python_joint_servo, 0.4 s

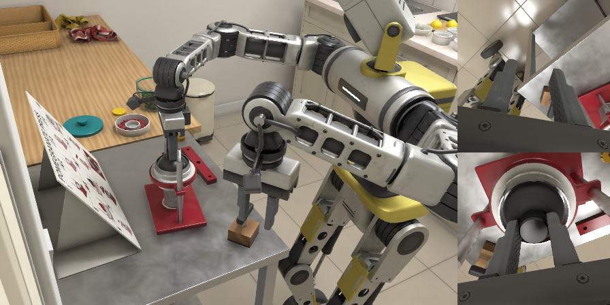R joints 97 24 -91 76 -84 93 -124, 521 -112 185, 0 0 -100, -7 -100 0, 29. L joints 114 51 -94 88 105 -105 -97, 465 281 293, 0 0 -100, 69 -72 0, 36. Torso joints 441. Base. Camera 719 794 803, -30 -77 -56, -94 33 4
right.servo_j([1.689, 0.419, -1.594, 1.322, -1.473, 1.625, -2.167])
right.gripper.move(0.029)
left.servo_j([1.986, 0.883, -1.648, 1.540, 1.829, -1.825, -1.699])
left.gripper.move(0.036)
torso.move(0.441)
base.move(0.000, 0.000, 0.000)

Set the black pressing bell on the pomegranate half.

right.servo_j([1.683, 0.420, -1.596, 1.323, -1.478, 1.619, -2.167])
right.gripper.move(0.024)
